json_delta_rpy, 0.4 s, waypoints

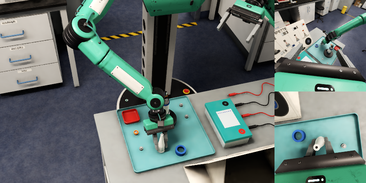R 686 -193 36, 42 5 -91, 10 -99 -1, 27. L 512 107 422, 54 -68 -49, -79 -61 -3, 110. Camera 1448 -444 1191, -67 14 -73, 20 98 0

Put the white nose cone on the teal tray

{"right": {"position": {"x": 0.0, "y": 0.1, "z": -8.0}, "rotation": {"roll": 0.1, "pitch": -0.1, "yaw": 0.0}, "grip": 0.16}, "left": {"position": {"x": -0.1, "y": -0.1, "z": 0.2}, "rotation": {"roll": 0.0, "pitch": -0.1, "yaw": 0.0}}}
